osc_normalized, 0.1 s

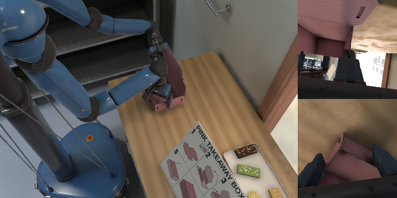R 468 -146 63, 0 0 -100, -67 75 0, 94. L 573 22 61, 0 -88 -47, 100 0 -1, 2. Base. Camera 187 -842 1178, 18 53 -83, 93 -36 -3

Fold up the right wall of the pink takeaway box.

[0.000, 0.000, 0.000, 0.000, 0.000, 0.000, -1.00, 0.000, 0.000, 0.000, 0.000, 0.000, 0.000, 0.48, 0.000, 0.000, 0.000]
